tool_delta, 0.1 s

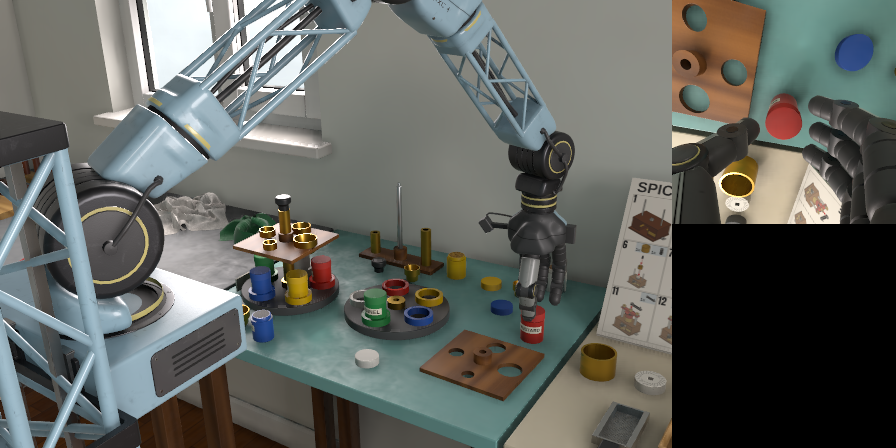R 327 632 1201, 0 100 0, 46 0 89, 53, tips 0 -39 176, 30 33 178, 0 38 178, -30 34 178. Camera 713, -2 36 93, 100 5 0

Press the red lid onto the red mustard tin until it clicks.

R500519495500500500499t500500500i500503500m500498500r500502500
